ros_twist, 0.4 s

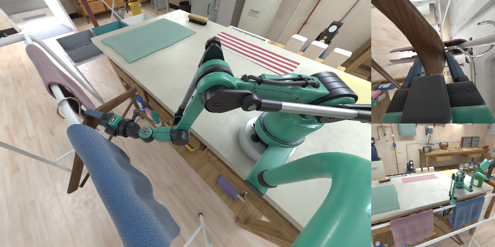R 411 344 46, 88 47 3, -5 3 100, 51. Camera 50 292 372, 39 -37 -85, -69 -73 0

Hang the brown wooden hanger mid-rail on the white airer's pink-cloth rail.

twist: {linear: {x: 0.000, y: 0.000, z: -0.001}, angular: {x: 0.00, y: 0.00, z: 0.00}}
gripper: {position: 0.065}
